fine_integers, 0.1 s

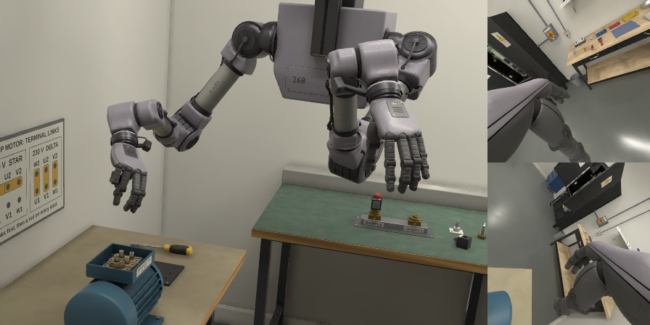R 503 -327 409, 36 -8 -93, 49 86 11, 56, tips 15 11 125, 24 82 126, 5 82 125, -11 40 66, -27 37 59. L 564 263 599, 0 0 -100, -80 -61 0, 96, tips 15 12 123, 26 -105 124, 5 -106 125, -16 -106 122, -40 -102 103. Base. Camera 1638 436 883, -89 -37 -26, -40 91 7
50298,-32687,40896,7342,26640,204,5625,1518,1098,12467,2368,8213,12559,500,8234,12533,-1131,4011,6594,-2699,3732,5923,56432,26265,59907,28133,-13954,17,9600,1502,1198,12309,2592,-10543,12444,500,-10619,12530,-1612,-10634,12168,-3972,-10202,10318,0,0,0

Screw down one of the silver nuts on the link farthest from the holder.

49084,-32855,39297,5857,25556,-46,3820,1518,2098,12467,2268,7113,12559,500,7133,12533,-1133,4010,6604,-2730,3738,5862,56437,26283,59896,28148,-13954,22,9600,1500,1194,12310,2592,-10540,12445,500,-10616,12531,-1612,-10633,12168,-3972,-10201,10319,-12,-1,-1
